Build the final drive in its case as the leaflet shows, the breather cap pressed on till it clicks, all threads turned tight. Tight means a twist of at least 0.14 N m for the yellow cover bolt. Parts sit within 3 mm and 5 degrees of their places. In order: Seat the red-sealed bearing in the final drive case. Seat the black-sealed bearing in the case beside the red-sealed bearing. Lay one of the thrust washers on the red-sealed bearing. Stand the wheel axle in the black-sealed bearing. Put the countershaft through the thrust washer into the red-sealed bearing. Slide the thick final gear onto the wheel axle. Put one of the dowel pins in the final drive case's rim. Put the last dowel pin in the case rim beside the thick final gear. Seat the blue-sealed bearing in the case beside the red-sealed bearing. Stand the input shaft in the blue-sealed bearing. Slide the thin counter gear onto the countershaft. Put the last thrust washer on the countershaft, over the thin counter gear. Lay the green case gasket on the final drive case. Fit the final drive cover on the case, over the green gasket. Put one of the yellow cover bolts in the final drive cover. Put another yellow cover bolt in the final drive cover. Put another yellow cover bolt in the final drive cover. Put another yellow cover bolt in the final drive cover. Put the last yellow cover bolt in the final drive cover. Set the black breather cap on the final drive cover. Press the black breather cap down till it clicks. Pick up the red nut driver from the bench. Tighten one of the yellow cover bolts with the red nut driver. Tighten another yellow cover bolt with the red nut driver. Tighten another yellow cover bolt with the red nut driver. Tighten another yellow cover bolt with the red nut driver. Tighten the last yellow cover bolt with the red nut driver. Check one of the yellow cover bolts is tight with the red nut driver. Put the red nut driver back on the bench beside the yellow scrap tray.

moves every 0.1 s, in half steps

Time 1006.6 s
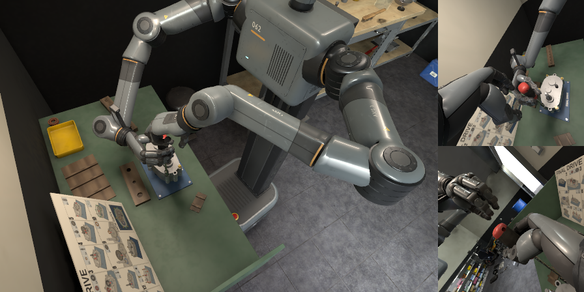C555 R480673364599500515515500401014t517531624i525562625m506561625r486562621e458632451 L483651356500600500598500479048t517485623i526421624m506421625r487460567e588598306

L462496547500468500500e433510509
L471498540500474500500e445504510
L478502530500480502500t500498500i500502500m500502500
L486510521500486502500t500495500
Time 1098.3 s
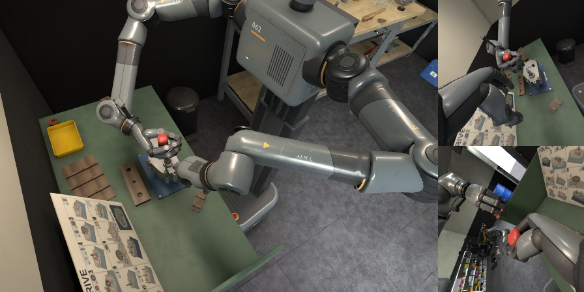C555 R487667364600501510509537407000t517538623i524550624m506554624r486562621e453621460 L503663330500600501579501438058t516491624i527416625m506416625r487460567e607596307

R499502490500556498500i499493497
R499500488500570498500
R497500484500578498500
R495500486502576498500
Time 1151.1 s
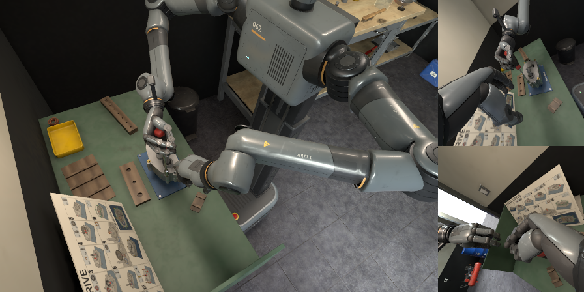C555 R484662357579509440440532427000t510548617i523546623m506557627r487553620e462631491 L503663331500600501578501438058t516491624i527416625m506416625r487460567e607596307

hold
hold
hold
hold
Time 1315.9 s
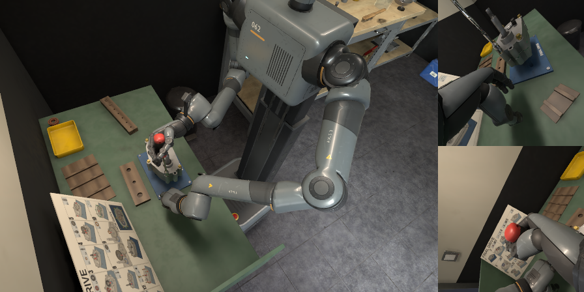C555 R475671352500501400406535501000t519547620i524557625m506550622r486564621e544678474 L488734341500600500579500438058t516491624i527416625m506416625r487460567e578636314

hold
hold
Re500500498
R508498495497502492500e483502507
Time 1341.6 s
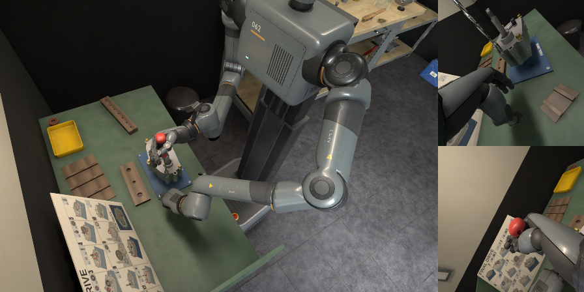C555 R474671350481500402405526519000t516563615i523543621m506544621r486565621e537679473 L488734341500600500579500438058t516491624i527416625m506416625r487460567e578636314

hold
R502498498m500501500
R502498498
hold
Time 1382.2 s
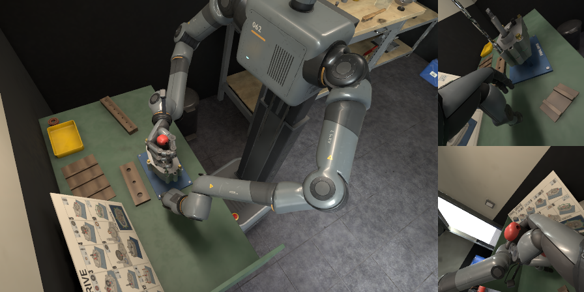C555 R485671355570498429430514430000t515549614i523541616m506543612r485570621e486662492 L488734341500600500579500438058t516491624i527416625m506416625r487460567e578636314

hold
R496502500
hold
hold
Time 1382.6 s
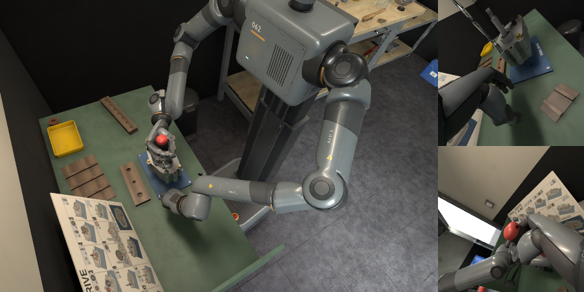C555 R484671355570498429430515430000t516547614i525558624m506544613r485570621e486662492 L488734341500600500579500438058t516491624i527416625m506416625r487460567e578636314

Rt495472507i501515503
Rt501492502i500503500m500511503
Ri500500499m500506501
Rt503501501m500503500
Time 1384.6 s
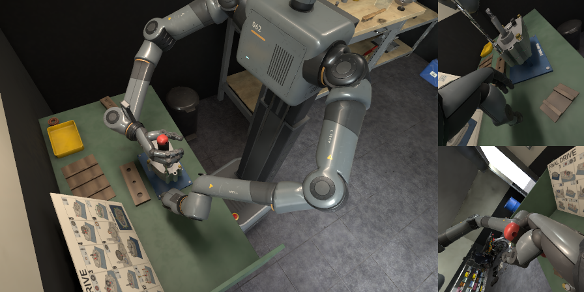C555 R488671364600498508508513401030t516523624i526570625m506571625r485570621e463644464 L488734341500600500579500438058t516491624i527416625m506416625r487460567e578636314

R502500500
R504500498
hold
hold
hold
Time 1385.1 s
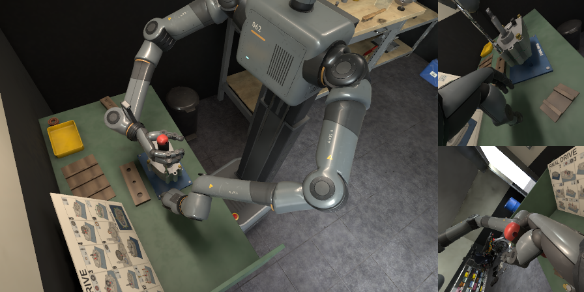C555 R488671364600498508508513401030t516523624i526570625m506571625r485570621e463644464 L488734341500600500579500438058t516491624i527416625m506416625r487460567e578636314

R498496498504512500500t500501500i500499500m500498500r500499500
R496494494508524501500t500503500i500497500m500496500r500498500
R497496492510536499500t501505499i500495499m500498499r500497500
R499498490510542499500t500502500m500497500r500498500
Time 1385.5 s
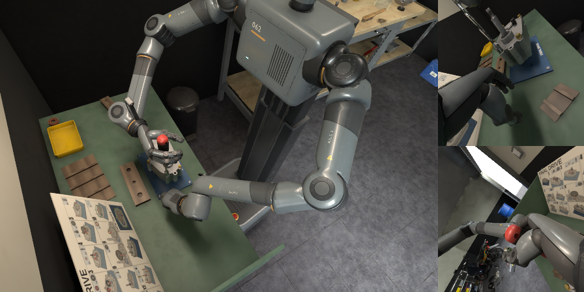C555 R488670362600498492492518402025t517526624i525567625m506568625r485569621e463644472 L488734341500600500579500438058t516491624i527416625m506416625r487460567e578636314

R499498490508546497500t500503499i500497499m500498499r500497500e511500563
R497500490508544497500t501508498i500495499m500497499r501493500e508492557
R497502492510536497500t500503500i500497500m500496500r500496500e505488542
R499500492510528495500i500497501m500496501r500495500e502488528
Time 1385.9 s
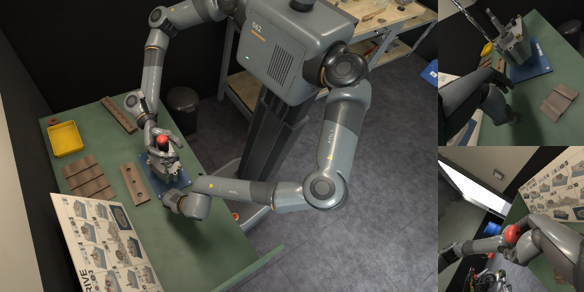C555 R487670359592498462463525410015t517532622i525562624m506565624r486563621e465643483 L488734341500600500579500438058t516491624i527416625m506416625r487460567e578636314

R498502496510516495500t499500502i500498501m500496501r500495500e497486516
R500502498510508495500t500502501i500496500m500495500
R500498498513504493500t500504501i500496500m500495500r500496500e486474499
R500500500513500493500t500502500i500499500m500499500
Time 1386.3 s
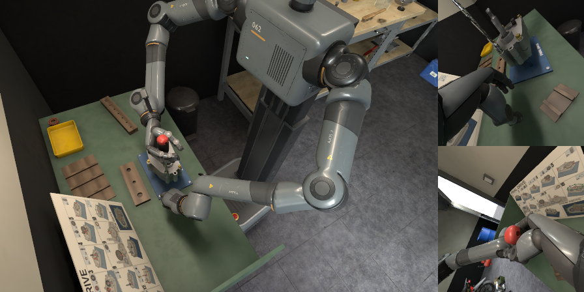C555 R486670358589498454457534416010t517532624i525559625m506559625r486558621e463639485 L488734341500600500579500438058t516491624i527416625m506416625r487460567e578636314

R500500500510500495500t501511496i500494498m500497498
R500500500508502497500t502520492i499490496m500496497r500497499e488478497
hold
R500500502504502498500t502514495i499493498m500497499
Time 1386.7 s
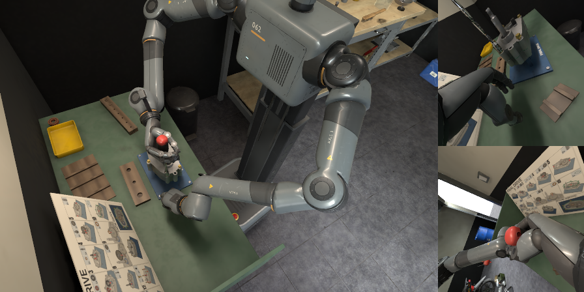C555 R486670357588498453458539418000t517543620i524553623m506555622r486559621e461635484 L488734341500600500579500438058t516491624i527416625m506416625r487460567e578636314

Rt503513495i499493497m500498499
Rt503514495m500498500
Rt503513495m500498500r500497499
Rt503511496i500494498
Rt502508497i500495498m500499500r500498499
Rt502506498i500496499
Rt502505499i500497499m500501500r500499500
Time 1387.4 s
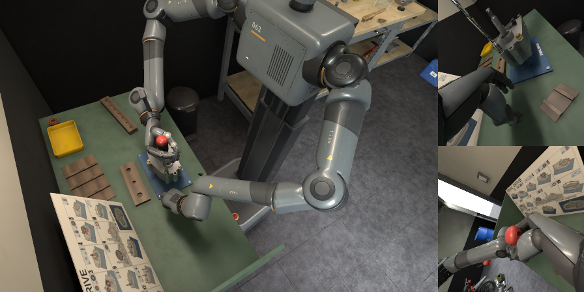C555 R486670357588498453457539419000t516543620i524553623m506553623r486560621e461635484 L488734341500600500579500438058t516491624i527416625m506416625r487460567e578636314

Rt502504499i500498499
Rt502504499r500499500
Rt502503500m500500501
hold
Rt502505499
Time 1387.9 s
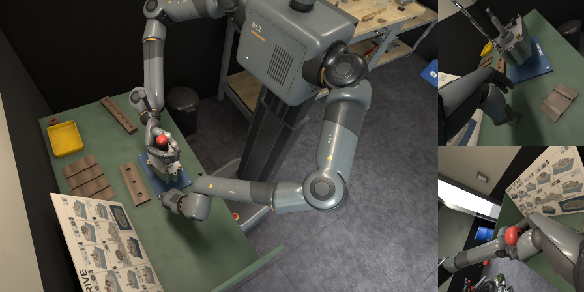C555 R486670357588499453457540419000t516541622i524553623m506554623r486561621e461635484 L488734341500600500579500438058t516491624i527416625m506416625r487460567e578636314

Rt501504499i500498500
Rt501503499
R502500500500502498500t501501500i500499500
R498500496500514498500t501499500m500501500r500499500e507506511
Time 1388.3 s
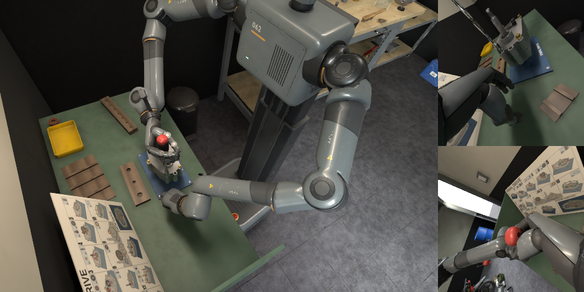C555 R486670357588498452457540419000t516542622i524553624m506554624r486561621e461635485 L488734341500600500579500438058t516491624i527416625m506416625r487460567e578636314

R495502492502526498500t501498501i500501500
R496502494502522498500t501498501
R498502498
R498502500
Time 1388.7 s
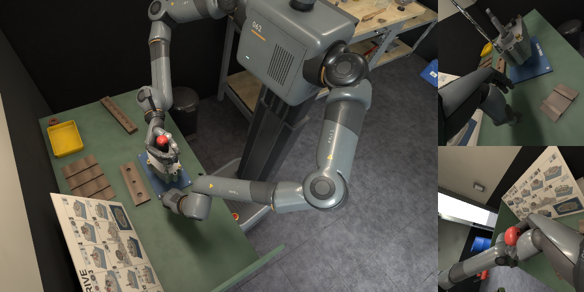C555 R485670356581498442447540425000t517538623i524554624m506555624r486561621e464638488 L488734341500600500579500438058t516491624i527416625m506416625r487460567e578636314

R498502500502502498500
hold
hold
R500502498500516498500t500501500
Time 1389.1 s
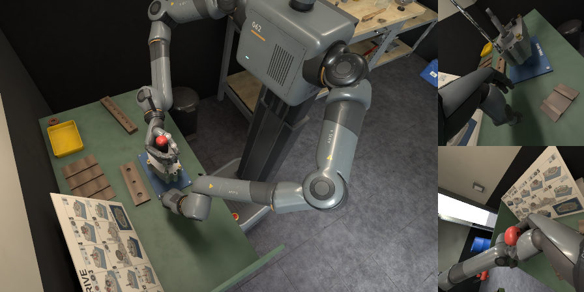C555 R485670356581499441447540426001t517537623i524554624m506555624r486561621e464638488 L488734341500600500579500438058t516491624i527416625m506416625r487460567e578636314

R496502496500530498500i500501501m500501501
R496500498502524498500
R498500500t500501500
hold
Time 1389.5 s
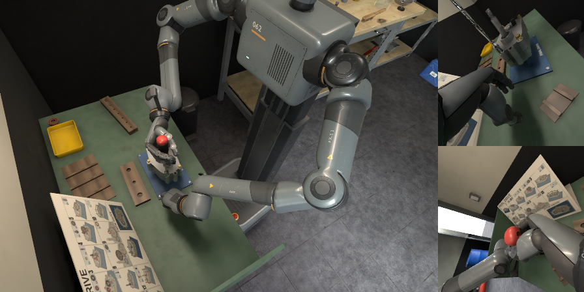C555 R484671355572499430437540434002t516537623i524555625m506556625r486561621e470646492 L488734341500600500579500438058t516491624i527416625m506416625r487460567e578636314

Rt501500500
R500500500500504498500r500499500
R498500498500516498500
R494500496502526498500
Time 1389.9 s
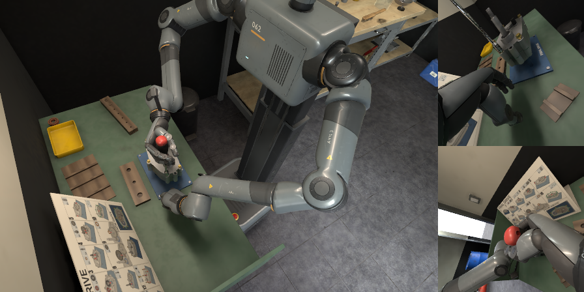C555 R483671354568498427434540437004t517536624i524555625m506556625r486562621e473650492 L488734341500600500579500438058t516491624i527416625m506416625r487460567e578636314

R494500498502522498500
R498500500
hold
hold
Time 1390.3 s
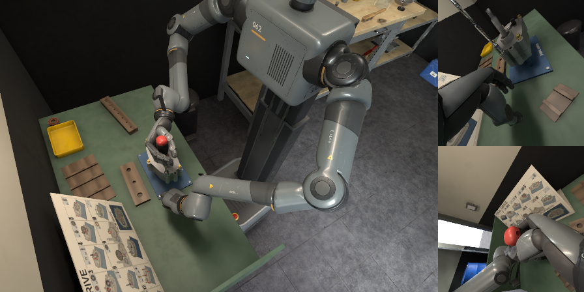C555 R482671353561498421428541443004t517535624i524555625m506556625r486562621e479655493 L488734341500600500579500438058t516491624i527416625m506416625r487460567e578636314

R496500498502516498500i500501500
R494500498502530498500t500501500
R496500500502522498500
hold
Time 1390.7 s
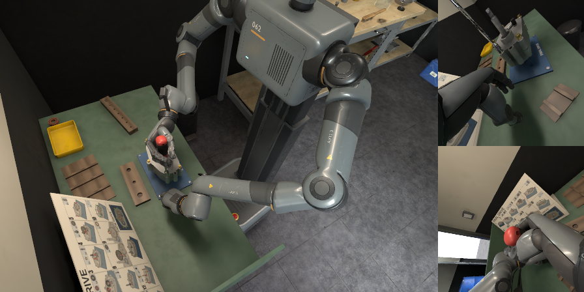C555 R481671353551498414422541453004t516535624i524556625m506556625r486562621e488663494 L488734341500600500579500438058t516491624i527416625m506416625r487460567e578636314

hold
R498502502500502498500
hold
hold
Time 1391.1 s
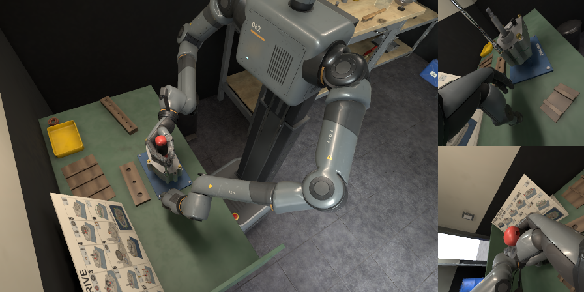C555 R481671353550498413421541454005t516535624i524556625m506556625r486562621e489663494 L488734341500600500579500438058t516491624i527416625m506416625r487460567e578636314

R502500498502516498500
R498500498502530498500
R498500500502524498500
hold
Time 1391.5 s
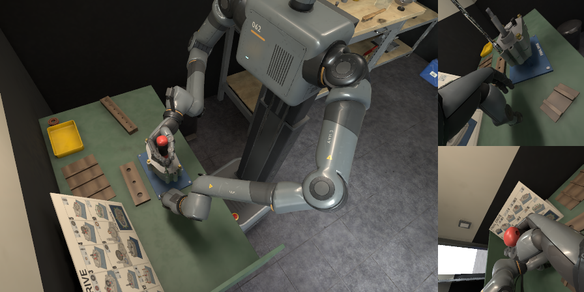C555 R480671352538498408416541465005t516534624i524556625m506556625r486562621e501670492 L488734341500600500579500438058t516491624i527416625m506416625r487460567e578636314

hold
hold
hold
hold
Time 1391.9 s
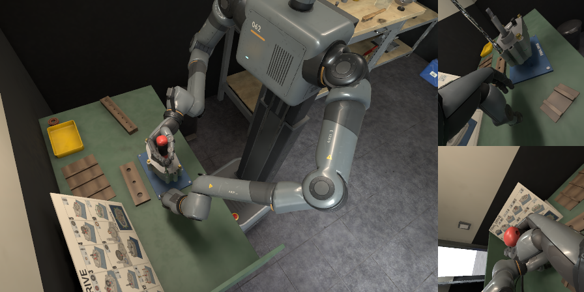C555 R480671352538498407416541465005t516534624i524556625m506556625r486562621e501670492 L488734341500600500579500438058t516491624i527416625m506416625r487460567e578636314

hold
hold
Rm500501500
Ri500499500m500500499
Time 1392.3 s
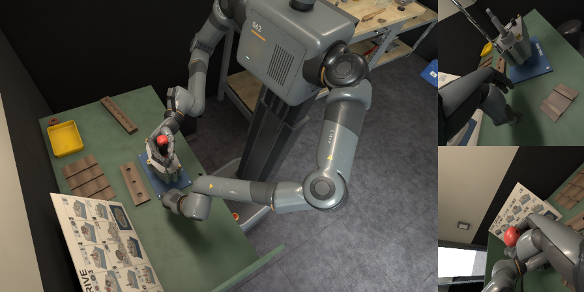C555 R480671352537499407416541466004t516535624i524556625m506556625r486561621e501670492 L488734341500600500579500438058t516491624i527416625m506416625r487460567e578636314

hold
hold
Rm500500501
hold
hold
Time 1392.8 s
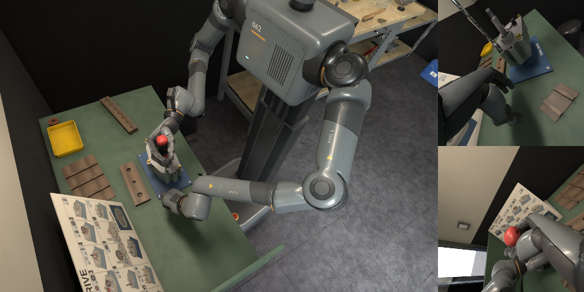C555 R480671352537499407415541466005t516534624i524555625m506556625r486562621e501670492 L488734341500600500579500438058t516491624i527416625m506416625r487460567e578636314

hold
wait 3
R502500500498500506500i500501500r500499499
R502500500493498516500t501498500i500505500m500504500r500501500
R506498500491488517500t501493500i501510500m500510500r500505500
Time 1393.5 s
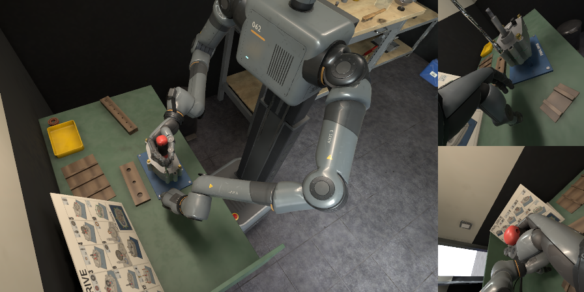C555 R480671352538499408413535464005t516535624i524556625m506557625r486562621e503671491 L488734341500600500579500438058t516491624i527416625m506416625r487460567e578636314

R512498501489474517500t500490500i501513500m500512500r499507500
R514498505489460517500
R511500509491448513500
R511500513493438508500
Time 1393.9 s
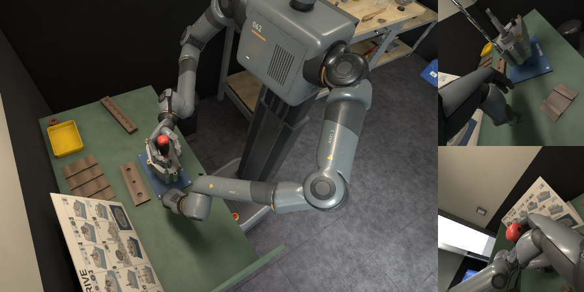C555 R484670353563498422424521438027t516525624i525569625m506568625r485569621e488663493 L488734341500600500579500438058t516491624i527416625m506416625r487460567e578636314

R511500515496432506500r500501500e376404469
R509500517498430504500
R507500519500430502500
R503498518502434500500
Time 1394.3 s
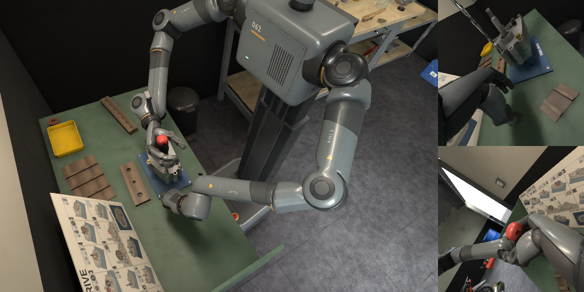C555 R488670358593498462463517408028t516525624i526569625m506569625r485569621e466645483 L488734341500600500579500438058t516491624i527416625m506416625r487460567e578636314

R503498518504440500500
R501498514506452500500
R501500510508464501500
R502500506506478500500
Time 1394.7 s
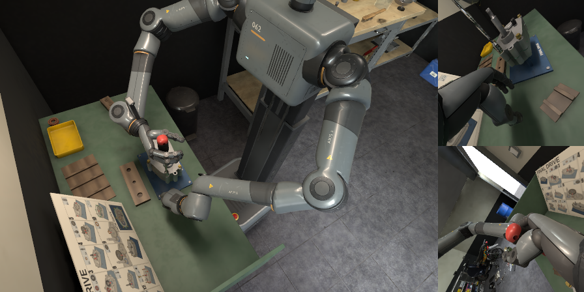C555 R488670363600498498498521402028t516525624i526569625m506569625r485569621e460638469 L488734341500600500579500438058t516491624i527416625m506416625r487460567e578636314

hold
hold
hold
hold
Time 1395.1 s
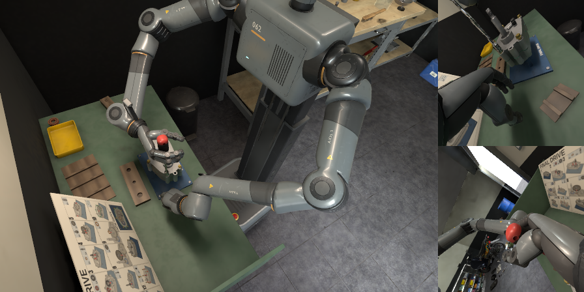C555 R488670363600498501502522402028t516525624i526569625m506569625r485569621e459637467 L488734341500600500579500438058t516491624i527416625m506416625r487460567e578636314

hold
hold
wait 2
R502500502504500500500t500503500i500498500m500497500r500498500
R502500502506500500500t500506500i500496500m500494500r500495500
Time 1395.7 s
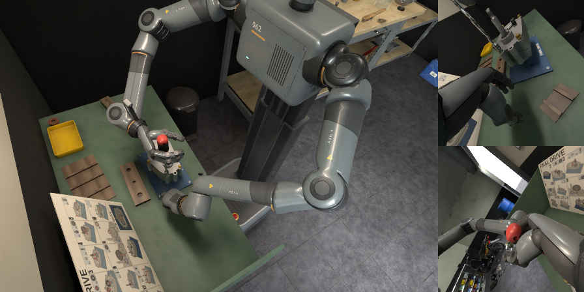C555 R488670363600498501502523403027t516525624i526569625m506568625r485569621e459637467 L488734341500600500579500438058t516491624i527416625m506416625r487460567e578636314

R502498502504500500500i500496500
Rt500505500i500495500m500494500r500495500
R502500500t500505500i500495500m500494500r500495500
Rt500505500i500495500m500494500r500495500
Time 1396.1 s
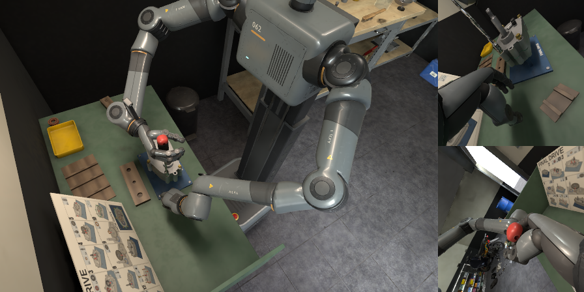C555 R489670364600498501502524403014t516532624i525563625m506561625r486563621e459636467 L488734341500600500579500438058t516491624i527416625m506416625r487460567e578636314

R504500500500502500500t500505500i500495500m500494500r500495500
Rt500505500i500495500m500494500r500495500
Rt500505500i500495500m500494500r500495500
R502500500t500505500i500495500r500495500
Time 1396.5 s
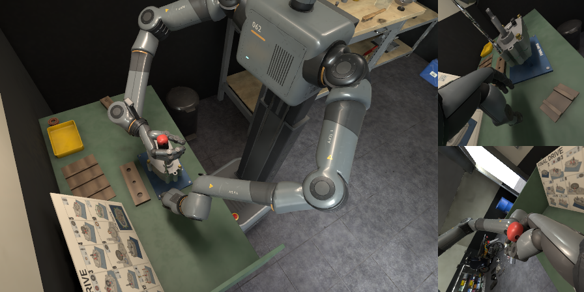C555 R489670364600498500501524403002t516537624i524557625m506553625r487557621e459636468 L488734341500600500579500438058t516491624i527416625m506416625r487460567e578636314

R504500500t501500500i500495500r500501500
Rt500502499i500499499m500499499r500499500
Rt501511496i500496498m500497498r500498499
Rt502521492i499492496m500494497
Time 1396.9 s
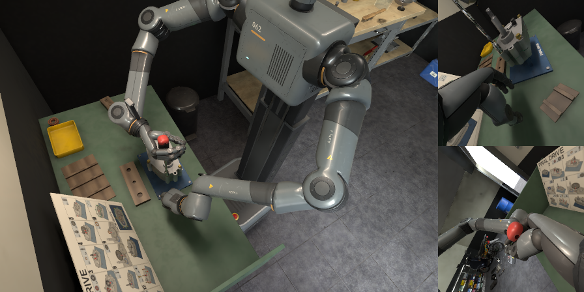C555 R490670363600498501501524403000t517540623i524553624m506551624r487556621e459637468 L488734341500600500579500438058t516491624i527416625m506416625r487460567e578636314

R502500502502502500500t503525489i499488495m500493497r500496498
hold
R500500500
Rm500493496r500499500
hold
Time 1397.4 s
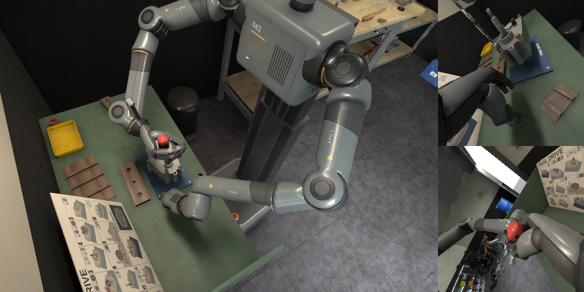C555 R490670364600498500500524403000t516544622i524552624m506550624r487554620e459636469 L488734341500600500579500438058t516491624i527416625m506416625r487460567e578636314

hold
hold
Rr500498499
R500498502
hold
R500500502r500499500
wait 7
R500500496502512500500
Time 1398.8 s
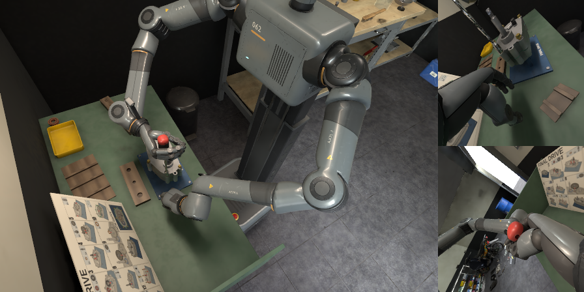C555 R490670363600498499499524403000t516544622i524552624m506550624r487554620e459636469 L488734341500600500579500438058t516491624i527416625m506416625r487460567e578636314

R499500492502522500500
R498500496502518500500
Rt504516492
R500498500r500499500
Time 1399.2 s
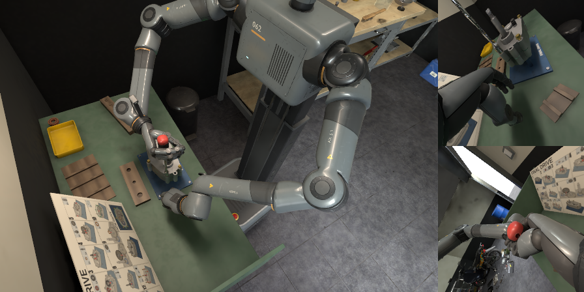C555 R489670362599498489490525404000t516549620i524552624m506548623r487553620e460637473 L488734341500600500579500438058t516491624i527416625m506416625r487460567e578636314

hold
hold
hold
hold
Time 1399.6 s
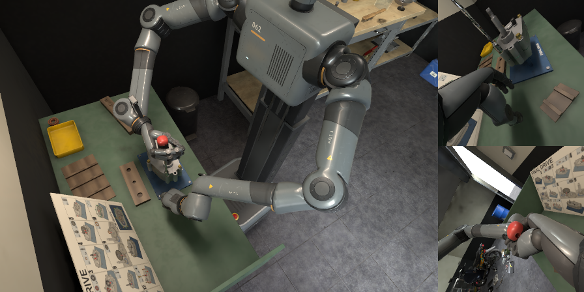C555 R489670362599498489490525404000t516549620i524553624m506548623r487555620e460637473 L488734341500600500579500438058t516491624i527416625m506416625r487460567e578636314

R502498502
hold
hold
R502498498502512500500
R500498496502522500500
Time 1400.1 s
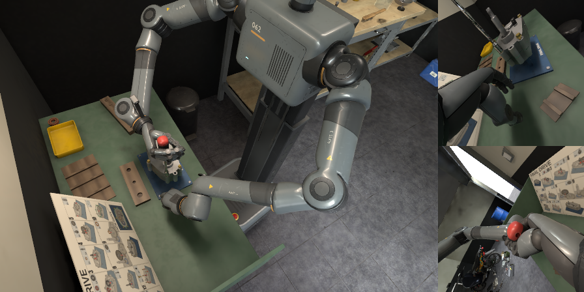C555 R489670361599498484485524404000t516553619i524550623m506547622r487554620e460638474 L488734340500600501579500438058t516491624i527416625m506416625r487460567e578636314

R500498498504518500500
Rt504510495r500498499
Rm500498499
R500500498500500500500
